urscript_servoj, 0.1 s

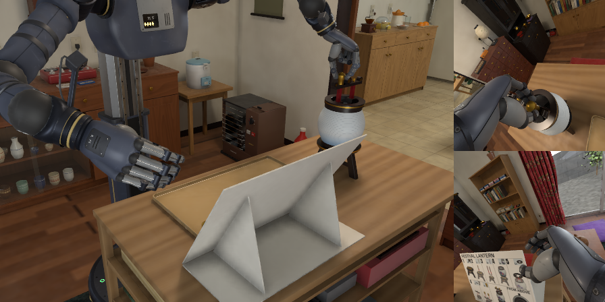R joints 37 52 -20 66 -71 52 -171, 654 -381 326, 18 86 -48, 98 -20 1, 34, tips 15 23 125, 21 71 125, 4 71 125, -12 72 122, -28 74 109. L joints 108 57 -117 108 58 -78 98, 561 339 325, -1 0 -100, -76 -66 0, 16, tips 16 -30 124, 24 -61 125, 7 -62 126, -10 -40 63, -21 -39 57. Torso joints 837. Base. Camera 1157 -756 618, -64 65 -41, 71 70 1
servoj([0.6392, 0.8990, -0.3533, 1.1472, -1.2447, 0.9126, -2.9874]) # right
rq_move(166) # right
set_thumb([0.015, 0.023, 0.125]) # right
set_index([0.021, 0.071, 0.125]) # right
set_middle([0.004, 0.071, 0.125]) # right
set_ring([-0.012, 0.072, 0.122]) # right
set_little([-0.028, 0.074, 0.109]) # right
servoj([1.8831, 0.9954, -2.0409, 1.8880, 1.0130, -1.3697, 1.7046]) # left
rq_move(212) # left
set_thumb([0.016, -0.030, 0.124]) # left
set_index([0.024, -0.061, 0.125]) # left
set_middle([0.007, -0.062, 0.126]) # left
set_ring([-0.010, -0.040, 0.063]) # left
set_little([-0.021, -0.039, 0.057]) # left
set_torso([0.837])
set_base([0.000, 0.000, 0.0000])

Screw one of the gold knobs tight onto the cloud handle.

servoj([0.6391, 0.8982, -0.3535, 1.1455, -1.2451, 0.9119, -2.9893]) # right
rq_move(164) # right
set_thumb([0.015, 0.022, 0.125]) # right
set_little([-0.027, 0.074, 0.109]) # right
servoj([1.8930, 1.1380, -2.0420, 1.9237, 1.0172, -1.0743, 1.2465]) # left
rq_move(253) # left
set_thumb([0.015, -0.047, 0.119]) # left
set_index([0.023, -0.054, 0.123]) # left
set_middle([0.005, -0.052, 0.122]) # left
set_ring([-0.010, -0.040, 0.060]) # left
set_little([-0.020, -0.040, 0.054]) # left
set_torso([0.838])
